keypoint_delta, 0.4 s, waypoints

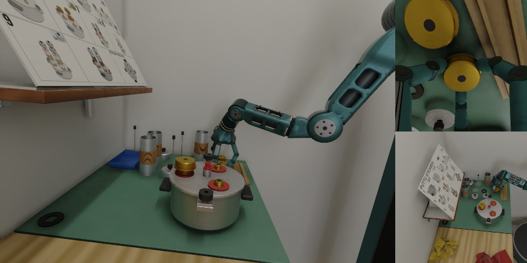R 119 307 781, 0 100 0, 50 0 -87, 48, tips 0 -31 152, 28 16 152, -29 17 152. Base. Camera 341, 2 22 97, 100 -7 0

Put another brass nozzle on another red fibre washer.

R500487500508499487492499514t500514496i484490494m516491494 B500500500
